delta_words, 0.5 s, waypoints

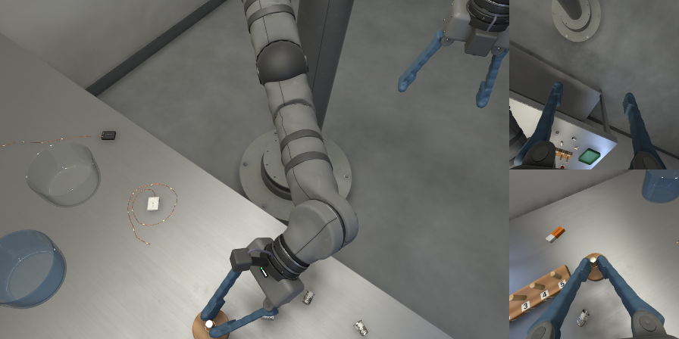R -62 651 120, -65 64 -41, -53 0 85, 14. L 346 488 488, 0 100 0, 96 0 -28, 124. Camera 692, 0 84 54, 100 0 0

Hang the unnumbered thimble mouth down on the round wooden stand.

R right 0 tipaway 0 open 13 L right 0
